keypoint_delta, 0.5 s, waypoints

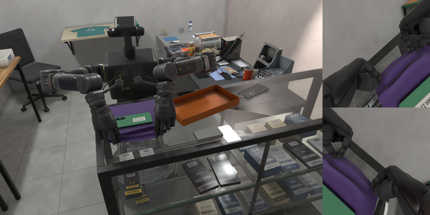R -196 570 685, 10 99 3, 42 -2 -91, 0, tips 15 38 125, 25 51 126, 7 53 125, -10 40 66, -22 39 60. L -34 569 723, -10 99 -2, -3 2 100, 0, tips 15 -38 125, 24 -48 125, 6 -51 126, -10 -40 66, -22 -39 60. Base. Camera 586, -3 54 84, 100 5 0

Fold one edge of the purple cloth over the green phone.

R499487506498499500498500500t501520494i497489496m499490496r500500498l501500498 L499487506500500500500500500t502478492i497508497m499510495r500500497l501500497 B500500500
